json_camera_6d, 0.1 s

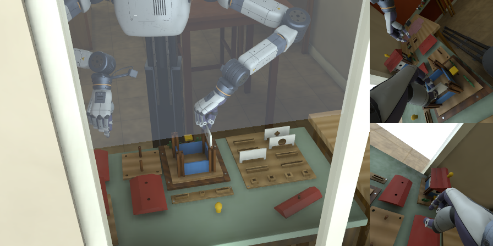R -253 25 1488, 4 82 58, -7 58 -81, 11, tips 15 28 125, 15 65 125, 6 43 74, -10 40 66, -21 39 59. L 77 11 1563, 8 86 50, 99 -14 7, 0, tips 18 -39 124, 18 -57 124, 6 -43 75, -10 -40 66, -21 -39 60. Base. Camera 1066, -4 -82 -57
{"right": {"position": [-0.253, 0.025, 1.488], "rotation": [0.997, 0.006, -0.077, -0.067, 0.577, -0.814], "gripper": 0.011, "thumb": [0.015, 0.028, 0.125], "index": [0.015, 0.065, 0.125], "middle": [0.006, 0.043, 0.074], "ring": [-0.010, 0.040, 0.066], "little": [-0.021, 0.039, 0.059]}, "left": {"position": [0.077, 0.011, 1.563], "rotation": [-0.129, -0.488, 0.864, 0.988, -0.135, 0.071], "gripper": 0.000, "thumb": [0.018, -0.039, 0.124], "index": [0.018, -0.057, 0.124], "middle": [0.006, -0.043, 0.075], "ring": [-0.010, -0.040, 0.066], "little": [-0.021, -0.039, 0.060]}, "base": [0.000, 0.000, 0.000]}

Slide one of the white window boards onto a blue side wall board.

{"right": {"position": [-0.253, 0.025, 1.488], "rotation": [0.997, 0.006, -0.077, -0.067, 0.577, -0.814], "gripper": 0.011, "thumb": [0.015, 0.028, 0.125], "index": [0.015, 0.065, 0.125], "middle": [0.006, 0.043, 0.073], "ring": [-0.010, 0.040, 0.066], "little": [-0.021, 0.039, 0.059]}, "left": {"position": [0.077, 0.017, 1.565], "rotation": [-0.130, -0.512, 0.849, 0.989, -0.130, 0.073], "gripper": 0.000, "thumb": [0.019, -0.043, 0.122], "index": [0.018, -0.053, 0.123], "middle": [0.006, -0.043, 0.075], "ring": [-0.010, -0.040, 0.065], "little": [-0.021, -0.039, 0.060]}, "base": [0.000, 0.000, 0.000]}
